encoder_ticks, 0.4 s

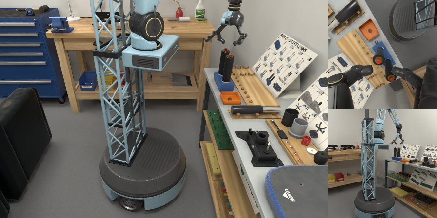R joints -52 10 -27 131 7 39 -143, 463 206 1041, 1 1 -100, -96 29 -1, 45, tips 0 -35 159, 30 122 160, 0 34 162, -30 125 157. Torso joints 519. Base. Camera 485 -1127 1450, -24 80 -55, 96 29 1
1460,2164,1744,3539,2132,2495,417,45,0,-35,159,30,122,160,0,34,162,-30,125,157,519,0,0,2048

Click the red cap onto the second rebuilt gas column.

1451,2136,1743,3541,2107,2521,442,74,0,-50,176,30,126,156,0,48,178,-30,125,157,519,0,0,2048
